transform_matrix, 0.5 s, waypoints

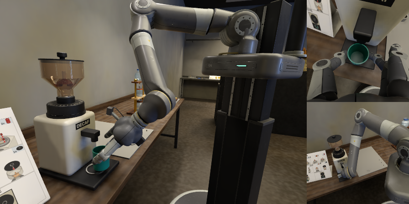R 577 -137 85, 54 -45 -71, -64 -77 1, 52, tips 0 -38 176, 30 102 174, 0 36 178, -30 98 176. Base. Camera 712 381 388, -54 -81 -21, -84 55 3
matrix: 0.551 -0.635 0.541 0.577 -0.444 -0.772 -0.455 -0.137 0.707 0.010 -0.707 0.085; gripper: 0.052; thumb: 0.000 -0.038 0.176; index: 0.030 0.102 0.174; middle: 0.000 0.036 0.178; ring: -0.030 0.098 0.176
base: 0.000 0.000 0.000

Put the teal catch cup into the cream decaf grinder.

matrix: 0.551 -0.635 0.542 0.589 -0.443 -0.773 -0.454 -0.152 0.707 0.010 -0.707 0.081; gripper: 0.038; thumb: 0.000 -0.026 0.173; index: 0.030 0.108 0.170; middle: 0.000 0.018 0.174
base: 0.000 0.000 -0.001
